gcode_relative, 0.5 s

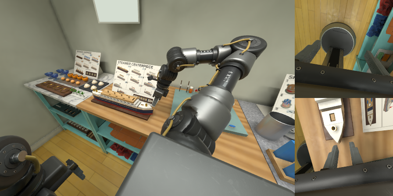R 269 -535 110, 28 3 -96, 11 -99 0, 28. L 316 -21 127, 0 0 -100, 0 -100 0, 110. Base. Head -63 35. Camera 89 -79 490, 37 -73 -58, -89 -45 0

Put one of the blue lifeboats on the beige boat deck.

T1 G91 G1 X-107.1 Y-31.8 Z-23.3 A-0.2 B4.9 C2.7 S28.0
